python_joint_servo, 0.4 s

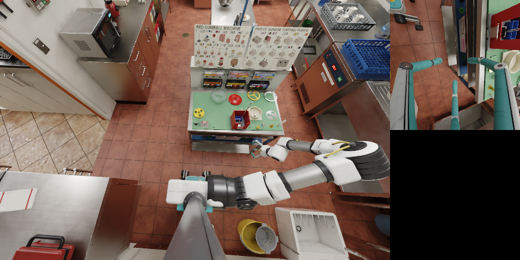R joints -23 130 -34 120 -119 4 -84, 343 -472 998, 36 3 -93, 77 -57 28, 75, tips 0 -44 199, 38 22 200, -38 22 200. Torso joints 523. Base. Camera 35 -6 2024, 40 3 -92, 6 -100 0
arm.servo_j([-0.409, 2.262, -0.586, 2.098, -2.076, 0.066, -1.463])
arm.gripper.move(0.075)
arm.move_thumb(0.000, -0.044, 0.199)
arm.move_index(0.038, 0.022, 0.200)
arm.move_middle(-0.038, 0.022, 0.200)
torso.move(0.523)
base.move(0.000, 0.000, 0.000)

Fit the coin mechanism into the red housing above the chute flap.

arm.servo_j([0.160, 1.945, -1.043, 2.097, -2.179, -0.007, -1.437])
arm.gripper.move(0.076)
